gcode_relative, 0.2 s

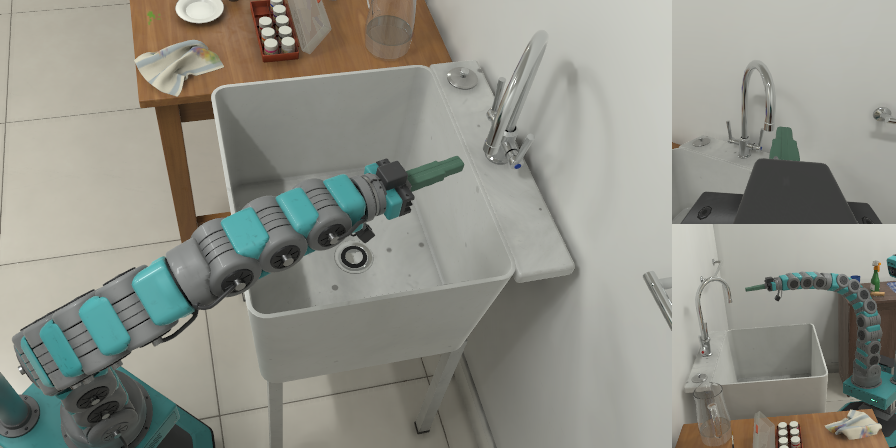R 529 -418 1107, 86 -50 -3, -50 -86 1, 0. Camera -190 -594 1932, 52 26 -82, 53 -84 7

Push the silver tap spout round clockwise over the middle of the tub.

G91 G1 X1.9 Y-14.0 Z0.3 A-0.5 B-2.2 C-0.4 S0.3
